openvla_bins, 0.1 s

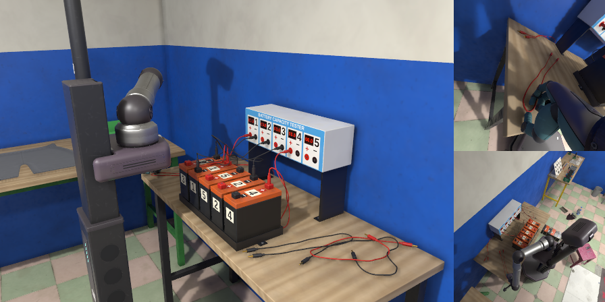R -372 119 1828, 2 92 38, 100 -2 1, 7, tips 17 31 106, 18 63 108, 6 44 74, -10 41 65, -21 39 59. Base. Camera 1502, -2 -95 -32

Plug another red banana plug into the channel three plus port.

128 126 127 128 128 128 20 128 128 128 128 128 128 128 128 128 128 128 128 128 128 128 128 128 128
